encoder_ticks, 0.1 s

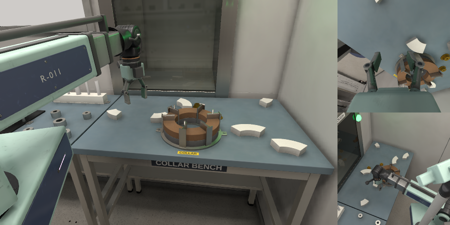R joints -60 94 52 52 -1 -94 -59, 335 485 887, 1 -1 -100, 88 48 0, 66. Torso joints 585. Base. Camera 311 -239 1174, 18 88 -45, 97 -22 -4
1368,3117,52,52,2042,977,1374,66,585,0,0,2048

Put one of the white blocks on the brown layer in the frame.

1276,3106,70,69,2048,989,1433,66,585,0,0,2048
